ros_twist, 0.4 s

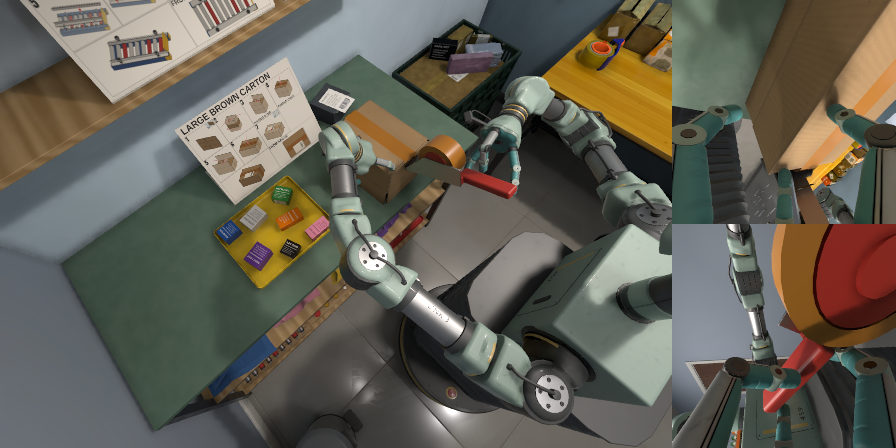R 381 -82 1137, -21 96 -20, -39 -27 -88, 82, tips 0 10 123, 36 38 147, -73 42 146. L 633 17 1006, 0 -49 -87, 87 -44 24, 106, tips 0 61 147, 52 -30 146, -54 -30 147. Base. Camera 290 422 1782, 32 -24 -91, -68 -73 -5

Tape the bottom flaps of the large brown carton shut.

right_twist: {linear: {x: -0.047, y: -0.001, z: -0.090}, angular: {x: 0.00, y: -0.49, z: 0.00}}
right_gripper: {position: 0.067}
right_thumb: {thumb_x: 0.000, thumb_y: 0.000, thumb_z: 0.000}
right_index: {index_x: 0.000, index_y: 0.000, index_z: 0.000}
right_middle: {middle_x: 0.000, middle_y: 0.000, middle_z: 0.000}
left_twist: {linear: {x: 0.000, y: 0.000, z: 0.000}, angular: {x: 0.00, y: 0.00, z: 0.00}}
left_gripper: {position: 0.091}
left_thumb: {thumb_x: 0.000, thumb_y: -0.003, thumb_z: -0.001}
left_index: {index_x: 0.000, index_y: 0.000, index_z: 0.000}
left_middle: {middle_x: 0.003, middle_y: 0.000, middle_z: -0.002}
cmd_vel: {linear: {x: 0.000, y: 0.000}, angular: {z: 0.000}}
